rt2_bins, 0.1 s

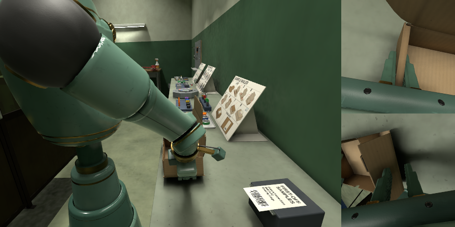R 381 -184 74, 3 52 -85, 4 -85 -52, 23. L 392 108 27, 68 3 -73, 3 -100 -1, 9. Base. Camera 357 -667 419, -3 95 -31, 100 2 -3

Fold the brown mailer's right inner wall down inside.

0 127 134 134 117 119 126 138 128 128 128 129 127 128 255 128 128 128
